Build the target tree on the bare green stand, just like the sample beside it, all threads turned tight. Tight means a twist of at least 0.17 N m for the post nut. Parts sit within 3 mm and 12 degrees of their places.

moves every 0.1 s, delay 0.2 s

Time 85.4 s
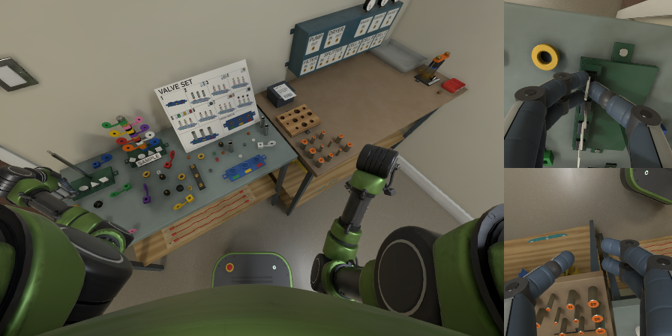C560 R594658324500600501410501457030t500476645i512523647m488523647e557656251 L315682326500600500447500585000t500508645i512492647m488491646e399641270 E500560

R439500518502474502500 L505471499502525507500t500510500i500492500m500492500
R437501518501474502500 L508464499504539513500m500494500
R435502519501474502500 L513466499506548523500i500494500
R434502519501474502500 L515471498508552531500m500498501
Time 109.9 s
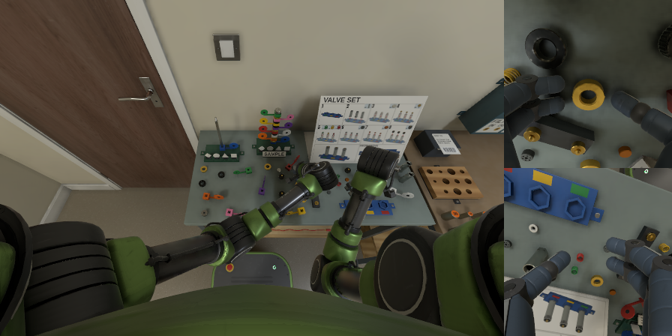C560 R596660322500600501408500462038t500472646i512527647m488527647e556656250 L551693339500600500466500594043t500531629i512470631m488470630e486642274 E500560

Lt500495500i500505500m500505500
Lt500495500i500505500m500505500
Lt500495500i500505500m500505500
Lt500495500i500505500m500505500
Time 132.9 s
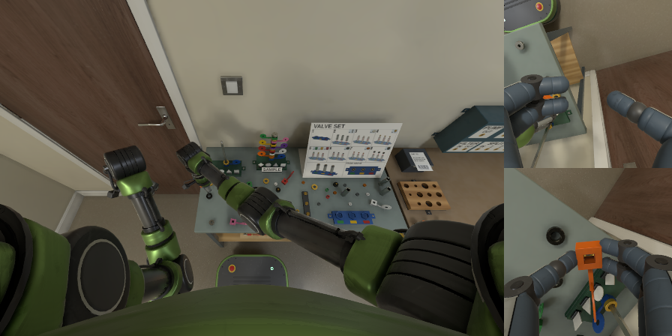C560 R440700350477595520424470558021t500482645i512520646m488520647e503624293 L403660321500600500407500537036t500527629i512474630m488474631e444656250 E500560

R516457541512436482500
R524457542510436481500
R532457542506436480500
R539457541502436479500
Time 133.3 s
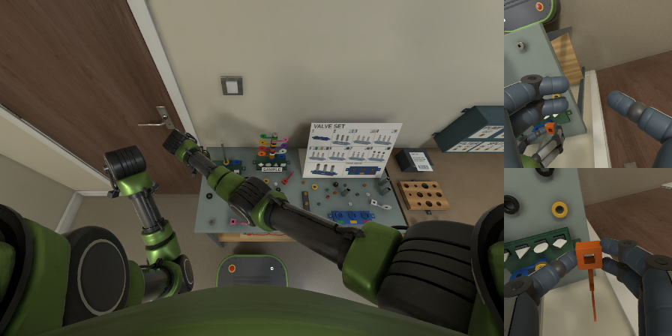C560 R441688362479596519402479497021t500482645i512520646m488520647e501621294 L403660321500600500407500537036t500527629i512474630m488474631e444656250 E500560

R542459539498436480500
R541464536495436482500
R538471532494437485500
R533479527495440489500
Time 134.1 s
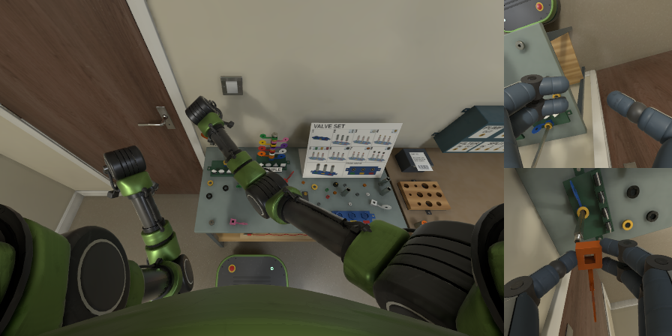C560 R462667385499600500484500401021t500482645i512520646m488520647e513625301 L403660321500600500407500537036t500527629i512474630m488474631e444656249 E500560

R502500500501497501500
hold
hold
R501499499500500500500
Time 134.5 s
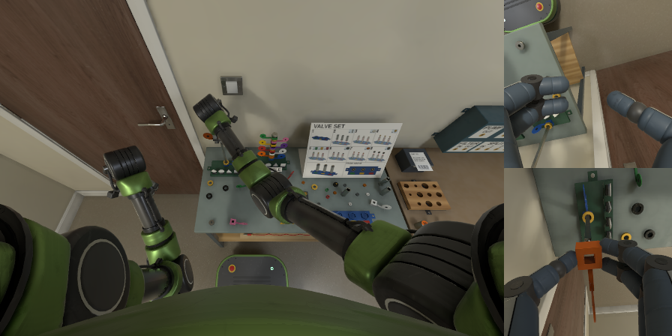C560 R464667387500600500500500400021t500482645i512520646m488520647e515627301 L402660321500600500407500537036t500527629i512474630m488474631e444656249 E500560

hold
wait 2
R500500499500499500500
R500504499
R500511499
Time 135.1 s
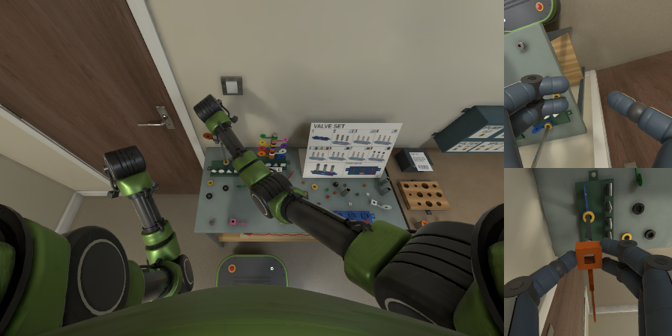C560 R464668387500600500500500400021t500482645i512520646m488520647e515627301 L403660321500600500407500537036t500527629i512474630m488474631e444656249 E500560

R500517499500499500500
R501522498
R501524499500499502500
R502526499500500507500
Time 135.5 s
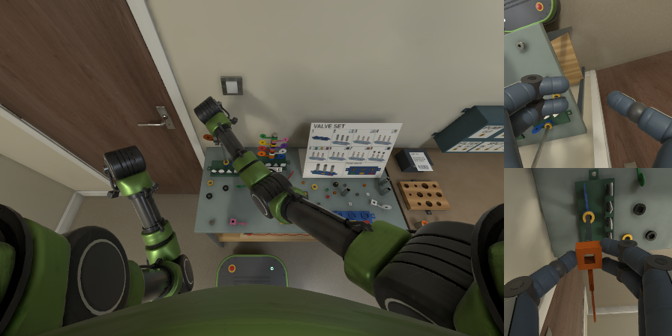C560 R464671387500600500501500400021t500482645i512520646m488520647e515627301 L403660321500600500407500537036t500527629i512474630m488474631e444656249 E500560

R503527499500500513500
R505528498500500519500
R505527498500500523500
R505527499500501525500
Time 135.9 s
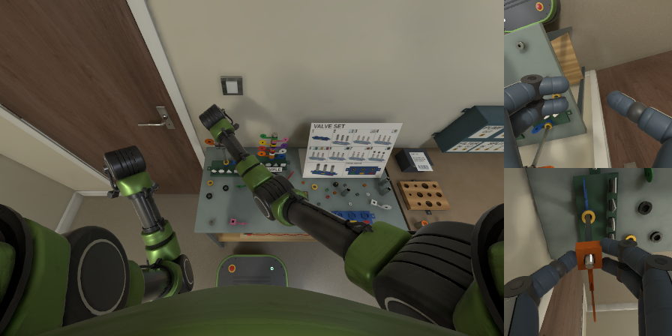C560 R464679387495600499502499400021t500482645i512520646m488520647e518629299 L403660321500600500407500537036t500527629i512474630m488474631e444656249 E500560

R505528499500501525500
R504531499500500521500
R504533499500500516500
R503535499
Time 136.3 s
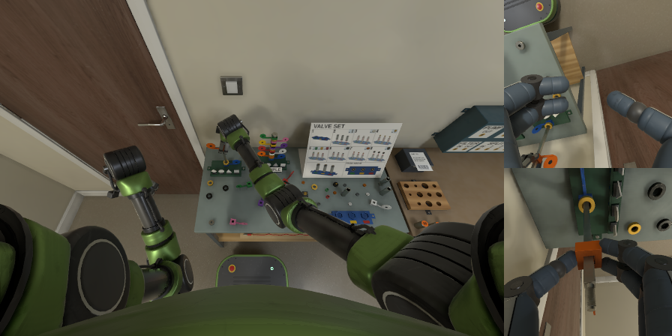C560 R464688387469595499502500400021t500482645i512520646m488520647e526636296 L402660321500600500407500537036t500527629i512474630m488474631e444656250 E500560

R502537498
R501537498
R501537499
R501535499
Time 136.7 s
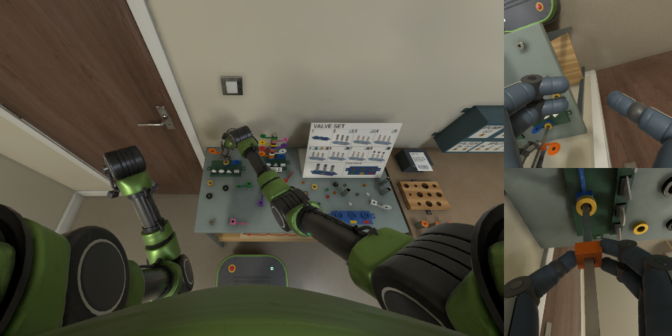C560 R465701387457590499502499400021t500482645i512520646m488520647e530638295 L402660321500600500407500537036t500527629i512474630m488474631e444656250 E500560

R502533498
R501527498
R501520499
hold
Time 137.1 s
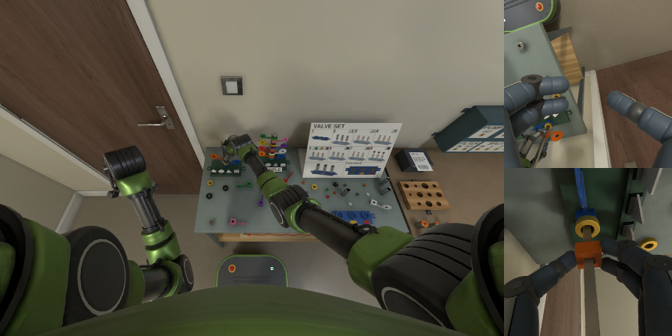C560 R465711387457590499502499400021t500482645i512519646m488520647e528637297 L402660321500600500407500537036t500527629i512474630m488474631e444656250 E500560

R502505499
hold
Rt500513496m500487495
hold
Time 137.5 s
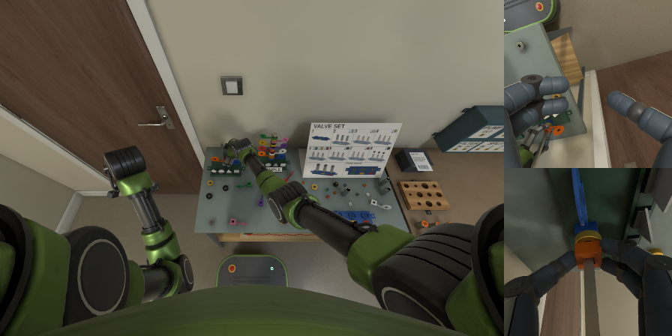C560 R465716387457590499502500400021t500482645i512519646m488520647e527635299 L402660321500600500407500537036t500527629i512474630m488474631e444656249 E500560

hold
Rt500507498i500494498m500493498 L505504503500502500500t500504500i500496500m500497500
R502499499t500500499i500500501m500500501 L511510508500504500500
R502498499t500499500i500502500m500502500 L521522516500508500500m500497500
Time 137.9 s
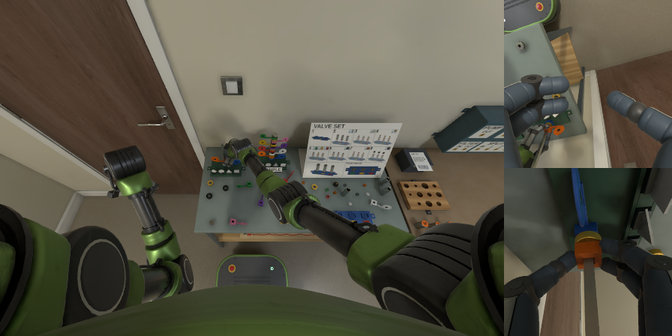C560 R465716387457590499502500400021t500482645i512519646m488519647e528635299 L403660321500600500407500537036t500527629i512474630m488474631e444656250 E500560

R503496499t500498500i500503500m500503500 L529532523500512500500
R506490498t500497499i500504499m500504499 L536541529500514500500
R512485496500501501500t500492500i500507500m500507500 L539546532500515500500
R525479489500503500500i500505500 L541548533501515499500
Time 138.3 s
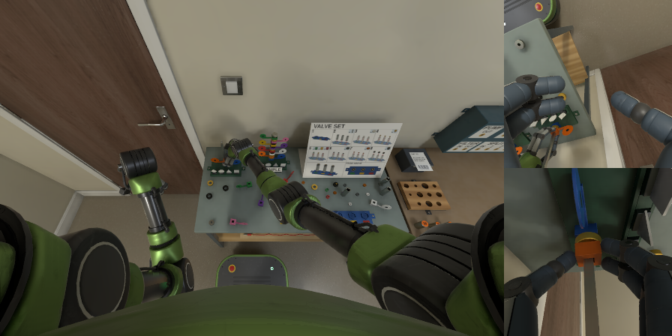C560 R465716387457590499502500400026t500479645i512522646m488522647e528635298 L409668327500600500411500545043t500531629i512471630m488471631e445656248 E500560

R539475482500505500500m500504500 L541549534501515499500
R551473475500506498500 L542549534501514499500
R558473470500508497500 L542549534501514500500
R561474468500509495500 L542549535501513500500
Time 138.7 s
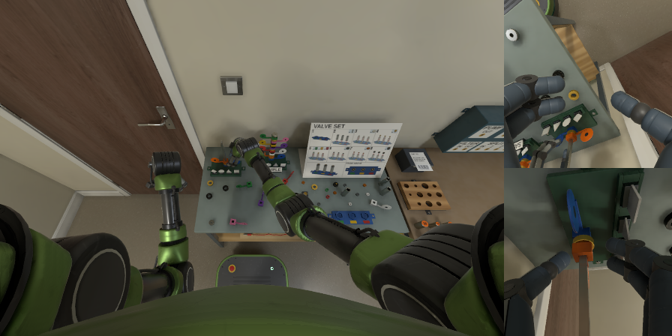C560 R473710384457590501498500400038t500472645i512527646m488528647e533642291 L421684338500600499420501559043t500531629i512470630m488471631e445656246 E500560

R562476467499510494500t500499500 L541549535501512500500
R561477467499510493500 L540548534501511499500
R561477467498511492500i500501500 L537545532501510499500
R561476467498511492500 L530536525501508499500
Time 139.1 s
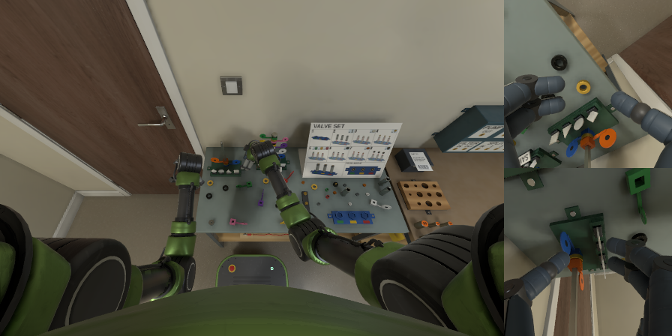C560 R493702375462592505488500401039t500471645i512527646m488528647e543651276 L434700349500600499429500570043t500531629i512470630m488471631e445656251 E500560

R561475467498512492500 L522526518501506500500
R561475467498513493500 L513514510
R561475467498514493500
R561475467497514494500
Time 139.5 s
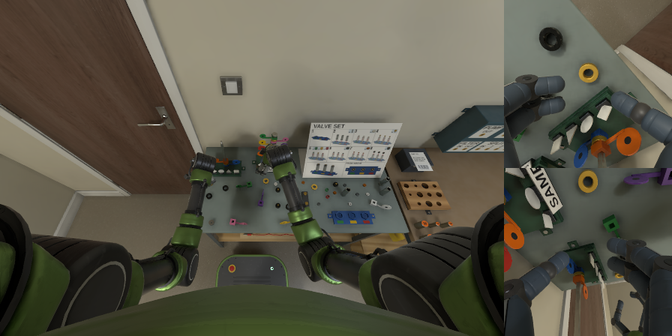C560 R513694364470595508475500403040t500471645i512528646m488528647e550655263 L444712358500600499435500576043t500531629i512470630m488471631e446655258 E500560

R561475467497515494500
R560475468497516494500
R560475468497516494500
R560474469496517494500
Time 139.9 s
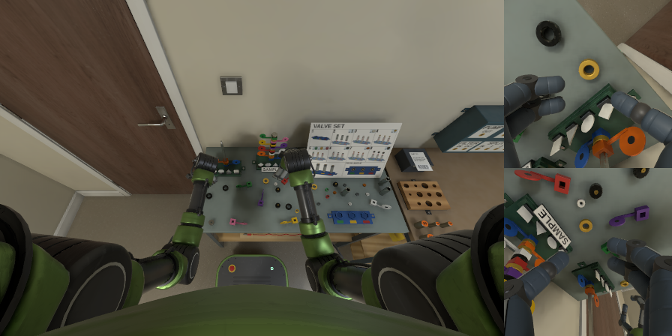C560 R533686354478597510460500408040t500471645i512528646m488528647e554656252 L445712359500600500436500577043t500531629i512470630m488471631e446655259 E500560

R561474468496518495500
R561474468496519495500
R561474468496520495500
R561474469496521495500 L500500499
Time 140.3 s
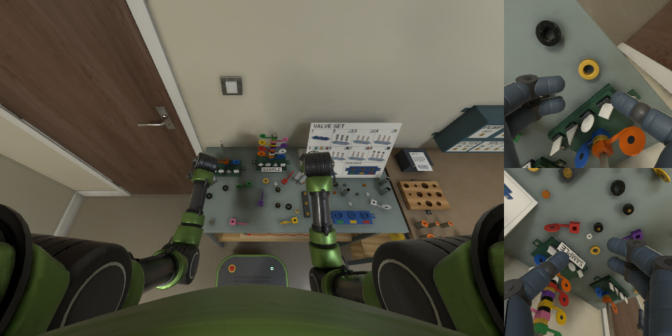C560 R552678344485598510443500418040t500471645i512528646m488528647e555656245 L444712359500600500436500577043t500531629i512470630m488471631e446655259 E500560

R560474469495522495500
R560474469495523495500
R560475469494524495500
R558476471493523495500
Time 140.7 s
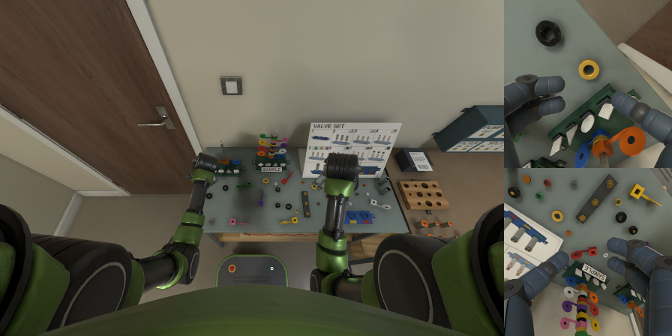C560 R572669334492599508426499433040t500471645i512528646m488528647e555656243 L444713359500600500436500577043t500531629i512470630m488471631e446655259 E500560

R554478473493522495500
R543482479494518496500
R532488484495513497500
R519493491
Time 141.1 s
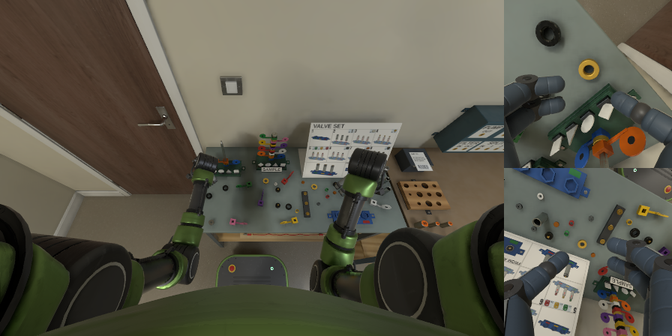C560 R592661324498600502410500456040t500471645i512528646m488528647e556656249 L444713359500600500436500577043t500531629i512470630m488471631e446655259 E500560

R509496495
hold
hold
hold
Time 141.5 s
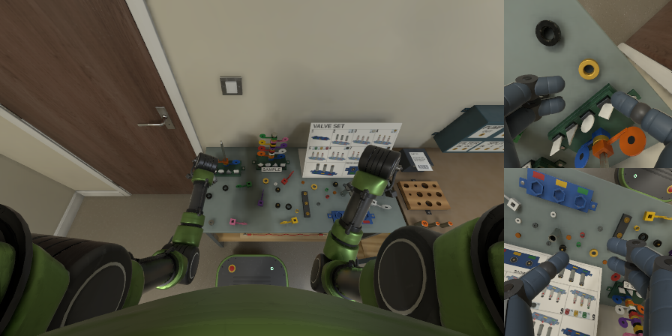C560 R597660322500600500408500461040t500471645i512528646m488528647e557656251 L444713359500600500436500577043t500531629i512470630m488471631e446655259 E500560

R500500499
hold
hold
R499500499
hold
R499500499
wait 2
L499504499
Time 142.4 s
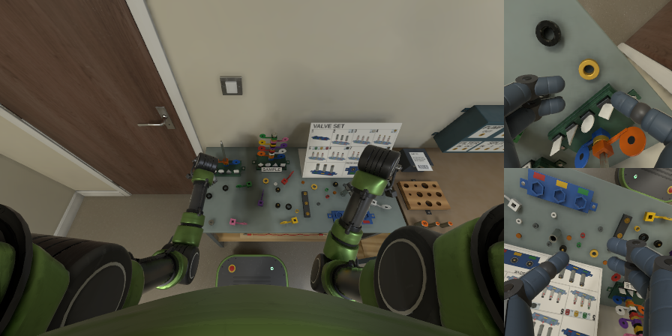C560 R597660322500600500408500462040t500471645i512528646m488528647e557656251 L444713359500600500436500577043t500531629i512470630m488471631e446655259 E500560

L499509500
L499520500
L499529500
L499536500
L499537500
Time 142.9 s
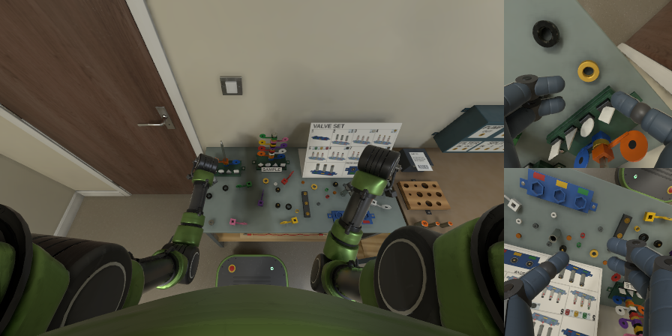C560 R597660322500600500408500461040t500471645i512528646m488528647e557656251 L444715359500600500436500577043t500531629i512470630m488471631e446655259 E500560

L500531499
L500522499
L500513498
hold
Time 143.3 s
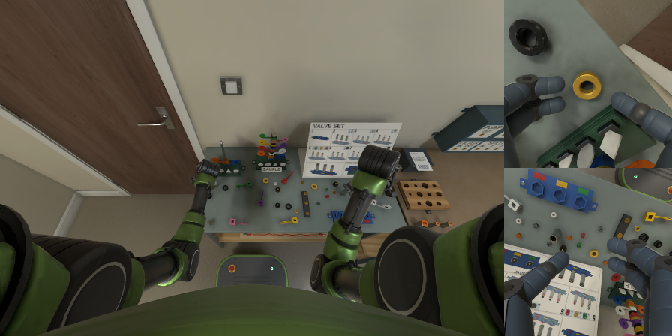C560 R597660322500600500408500461040t500471645i512528646m488528647e557656251 L444727359500600500436500577043t500531629i512470630m488471631e446655261 E500560

hold
hold
hold
Lt500495500i500505500m500505500
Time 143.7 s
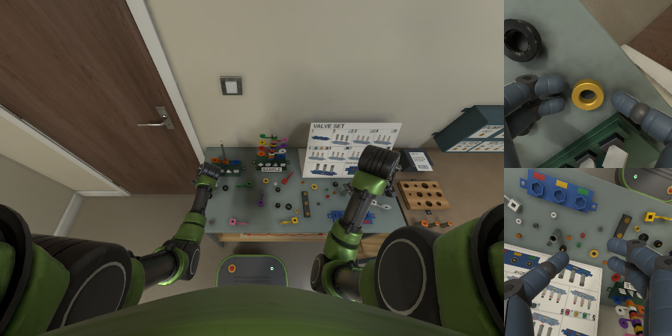C560 R597660322500600500408500461040t500471645i512528646m488528647e557656251 L444730359500600500436500577043t500531629i512470630m488471631e446655262 E500560

L500500500
Lm500505500
Lt500495500i500505500m500505500
L500500499t500495500i500505500m500505500
Lm500505500
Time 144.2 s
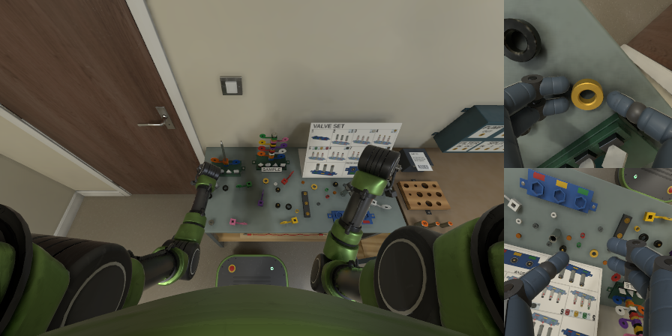C560 R597660322500600500408500461040t500471645i512528646m488528647e557656251 L444730359500600500436500577033t500526629i512476630m488476631e446655262 E500560

Lt500496500i500505500m500505500
Lt500496500i500505500m500505500
Lt500501500m500500499
Lt500498499i500501499m500502499
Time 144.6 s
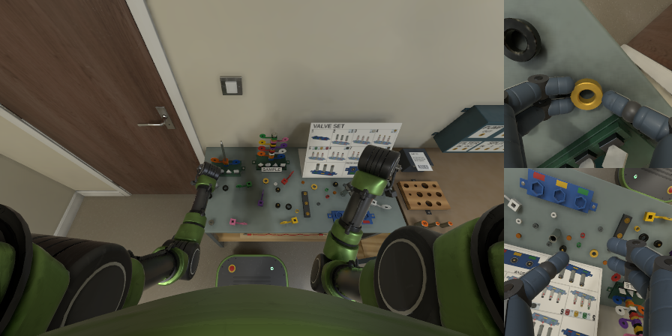C560 R597660322500600500408500461040t500471645i512528646m488528647e557656251 L444730359500600500436500577024t500522629i512480630m488480631e446655262 E500560

Lt500494497i500503498m500504498
Lt500491495i500504497m500506497
Lt500492496i500505498
Lt500492497i500506498m500506498
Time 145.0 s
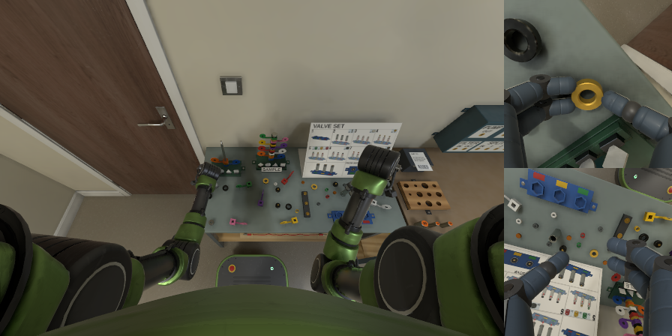C560 R597660322500600500408500461040t500471645i512528646m488528647e557656251 L444730359500600500436500577023t500521628i512481630m488481630e446655262 E500560

hold
L500499499m500507497
L500492499i500506497
L500482499
L500465500
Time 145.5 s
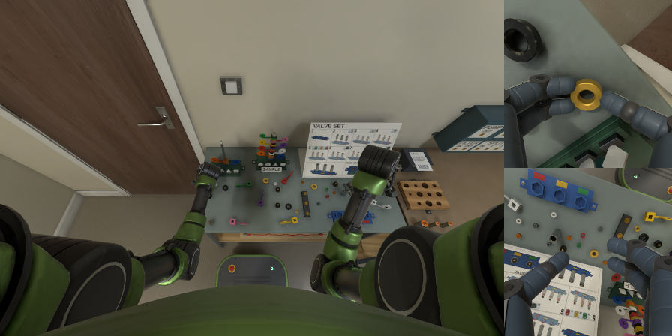C560 R597660322500600500408500461040t500471645i512528646m488528647e557656251 L444730359500600500436500577022t500520628i512480631m488481631e446655262 E500560

L501450501
L502437503
L504430505500502500500
L507428510500504500500
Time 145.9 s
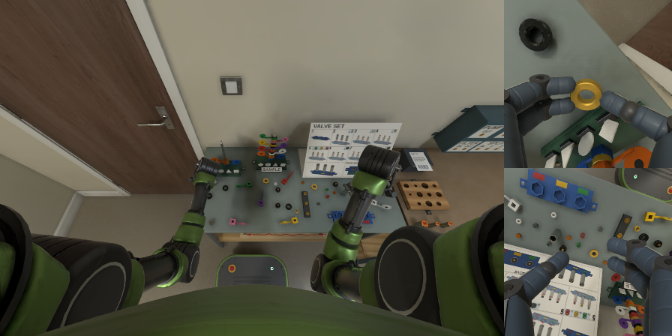C560 R597660322500600500408500461040t500471645i512528646m488528647e557656251 L444719359500600500436500577022t500520628i512480631m488481631e446655260 E500560

L511430515500506500500
L517435524500509500500
L523441533499512500500
L527446539499514500500
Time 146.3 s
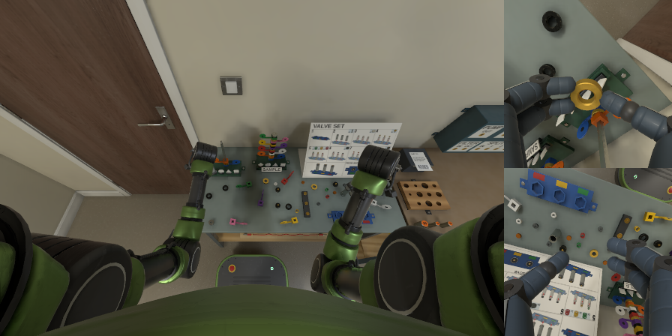C560 R597660322500600500408500461040t500471645i512528646m488528647e557656251 L447696363500600500439500580022t500520628i512480631m488481631e447655263 E500560

L530449543500515499500
L530452544500515499500
L529458542500515499500
L523473533500512500500
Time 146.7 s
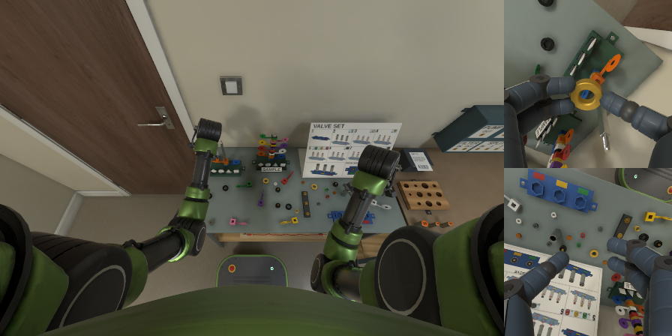C560 R597660322500600500408500461040t500471645i512528646m488528647e557656251 L456679376500600500452500588022t500520628i512480631m488481631e450651277 E500560

L516489522501509500500
L508499511501505500500
L503501504
hold
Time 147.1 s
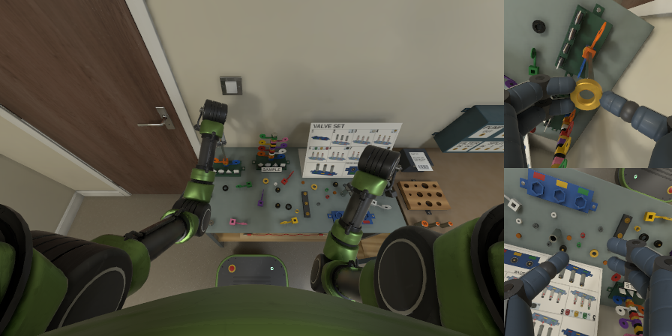C560 R597660322500600500408500461040t500471645i512528646m488528647e557656250 L463671386500600500464500593022t500520628i512480631m488481631e453645290 E500560

Lt500494498i500507496
hold
hold
L500503500
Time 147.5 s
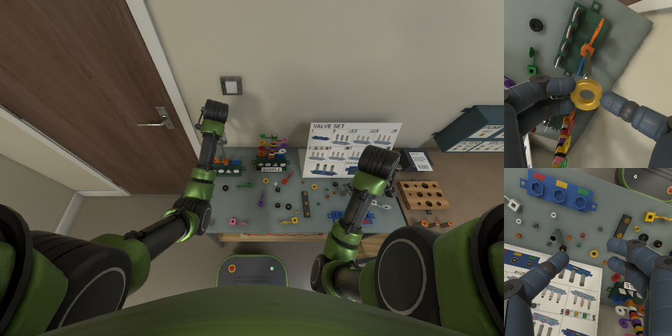C560 R597660322500600500408500462040t500471645i512528646m488528647e557656251 L463671387500600500465500594022t500520629i512480630m488481631e454644290 E500560

L500507500
L500513500
L499518499
L499522499
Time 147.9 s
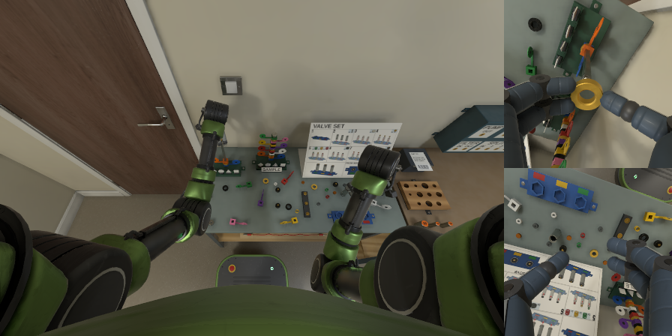C560 R597660322500600500408500461040t500471645i512528646m488528647e557656250 L463673387500600500465500594022t500520629i512481630m488481631e454644290 E500560

L499524499501500499500
L499524499503500493500
L499525499505500486500
L499525499507500480500
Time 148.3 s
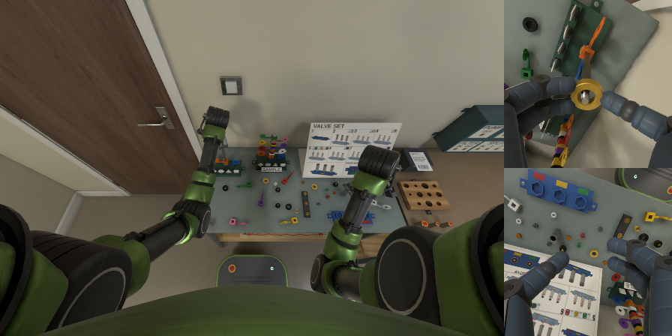C560 R597660322500600500408500461040t500471645i512528646m488528647e557656250 L463680388501600500465500594022t500520629i512481630m488481631e453645289 E500560

L499524499508500478500
L499523499509500476500
L499524499509500477500
L500526499508500478500
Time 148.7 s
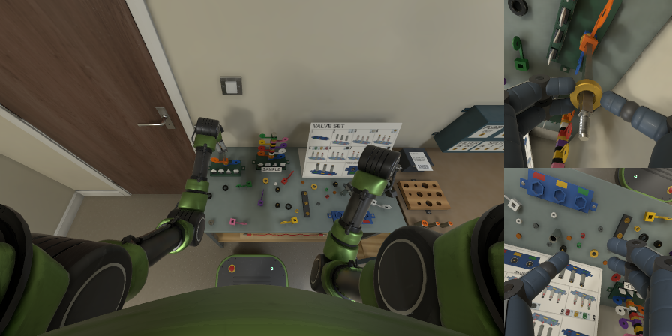C560 R597660322500600500408500461040t500471645i512528646m488528647e557656251 L464688388521597508466500594022t500520629i512480630m488481631e449648283 E500560

L500527499507500481500
L500529499505500487500
L499533499
L500536499
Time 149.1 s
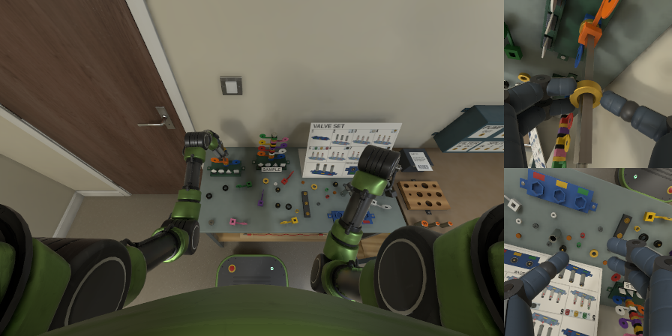C560 R597660322500600500408500461040t500471645i512528646m488528647e557656251 L464696388544589516466500594021t500520629i512482628m488481631e445651277 E500560

L500538499i500505500
L500536499
L500534499
L500527499
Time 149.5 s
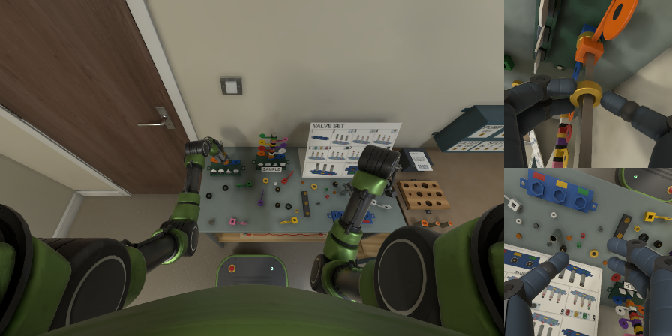C560 R597660322500600500408500461040t500471645i512528646m488528647e557656251 L464709388547587517466500594022t500520629i512481628m488481631e445651276 E500560

L500521499
L500513499
hold
hold
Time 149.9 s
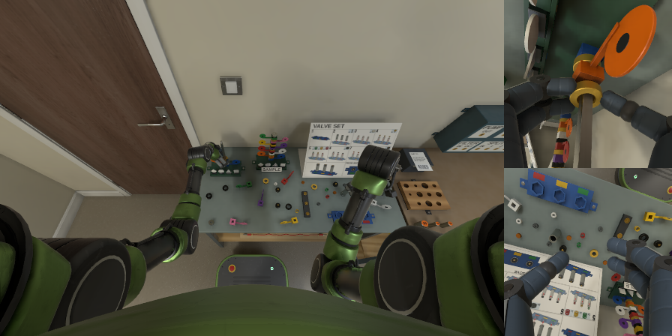C560 R597660322500600500408500461040t500471645i512528646m488528647e557656251 L464716388547587517466500594022t500520629i512481629m488481631e445651277 E500560

hold
L500501499500500500500
Lt500493497m500508496
R501501499502503499500 Lt500496498i500503500m500505498
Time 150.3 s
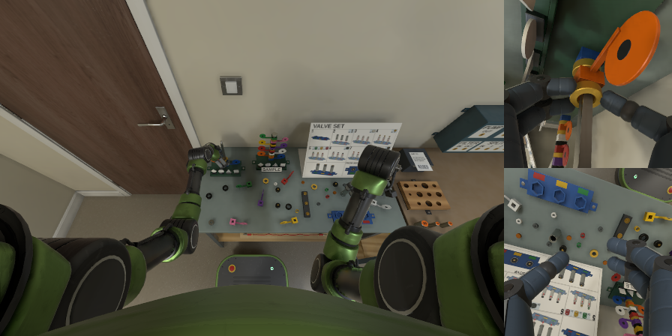C560 R597660322500600500408500461040t500471645i512528646m488528647e557656251 L464717388547587517465500594022t500520629i512481629m488481631e445651277 E500560

R504504499505507497500 L499500499t500499500i500501500m500501500
R509509499511516495500 L499499499t500501500i500499500m500499500
R513515500519529493500 L499498499t500503500i500497500m500497500
R518521500525542493500 L497495498t500504500i500496500m500496499
R522526501529551495500 L494489496t500507500i500492500m500492499
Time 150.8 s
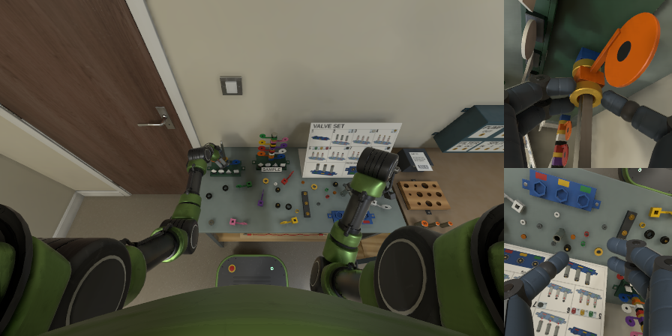C560 R598661322503600504405504468040t500471645i512528646m488528647e556656248 L464717388547586517465500594023t500521629i512481629m488480631e444651277 E500560

R527530502530555498500 L487481491500498501500t500508500i500492501m500492499
R532534503530557502500 L479471482499495502500t500506500m500494500
R536537504529558506500 L470464472498493504500i500497501
R538540504528559511500 L464460464498490505500
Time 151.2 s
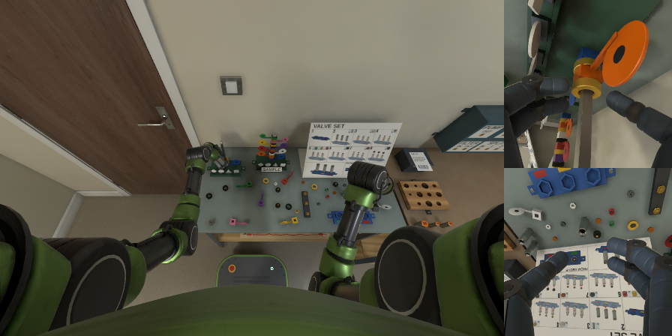C560 R605669324516595528403511521040t500471645i512528646m488528647e552656238 L463714387547587517465500594037t500527629i512474629m488473631e444651275 E500560

R540541505527559514500 L461459459497489507500
R541542505526558518500 L460460455496488508500
R540540505525558520500 L460461454495487508500
R538538505524557522500 L459463453494487508500
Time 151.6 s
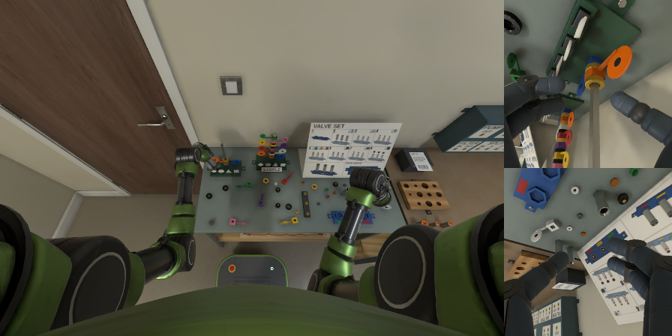C560 R617682326530586542436486576040t500471645i512528646m488528647e553656241 L452702377541589520456500590042t500531629i512471630m488471631e444654264 E500560

R535534505524557524500 L459463452494486509500
R533530504524556525500 L459464452493485509500
R530526503524556526500 L459463452493484509500
R527522503524555526500 L459463452492483508500
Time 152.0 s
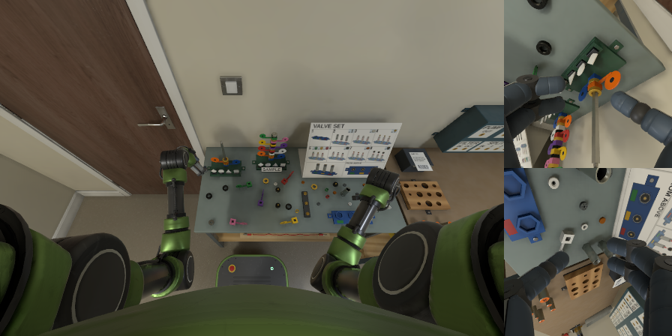C560 R630695328538582543499454589040t500471645i512528646m488528647e558656251 L439690362529593520444500583042t500531629i512471630m488471631e444656253 E500560

R524519503524556527500 L459464452492483508500
R522516503523556527500 L459464453491482507500
R519512503522556528500 L458464453491481507500
R517508502520556529500 L458464453490480507500
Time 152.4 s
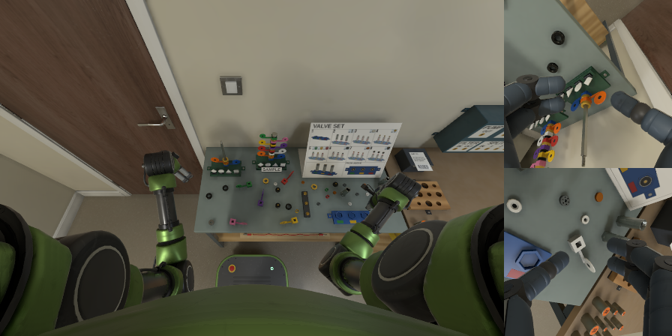C560 R640703330540582540568444547040t500471645i512528646m488528647e567655257 L423677345516597517428500569042t500531629i512471630m488471631e445656246 E500560

R514504502517557530500 L459466454490479507500
R512501502514557531500 L462469457489480506500
R510499502509558532500 L468475464490482505500
R508498502505558532500 L476483473492486504500
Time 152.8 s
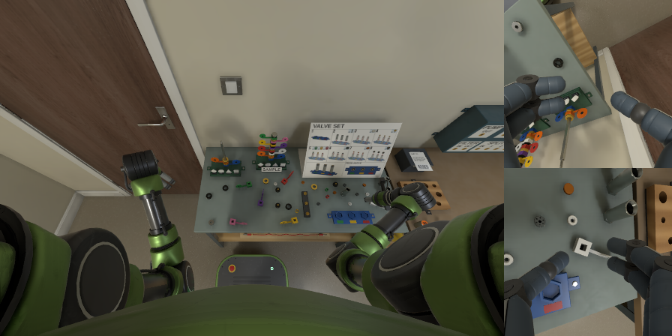C560 R646707331537587533593467483040t500471645i512528646m488528647e572654259 L410666330506599509414500551042t500531629i512471630m488471631e444656247 E500560

R507498502500559531500 L484490483494491503500
R507498502497559529500 L492496491496495502500
R507499502495560526500
R506500502494562522500
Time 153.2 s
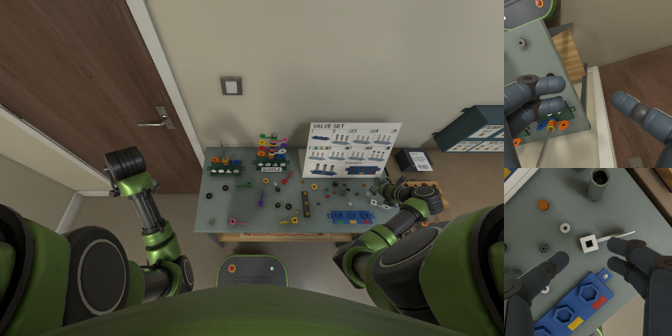C560 R648707332524595520574496432040t500471645i512528646m488528647e576653260 L403660322501600502408500539042t500531629i512471630m488471631e443656250 E500560

R504501502495563517500
R503502502497563512500
R502502501498556507500
R501502501500544503500
